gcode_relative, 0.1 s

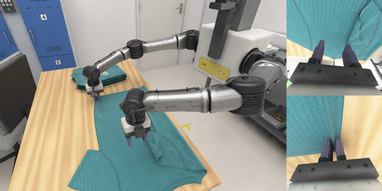R 691 -320 15, -1 0 -100, 99 -16 -1, 12. L 666 160 121, 0 0 -100, -99 16 0, 49. Base. Camera 852 534 622, -41 -70 -58, -87 50 0

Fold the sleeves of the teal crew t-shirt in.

T1 G91 G1 X-0.7 Y0.2 Z0.1 A0.0 B0.0 C0.0 S9.6
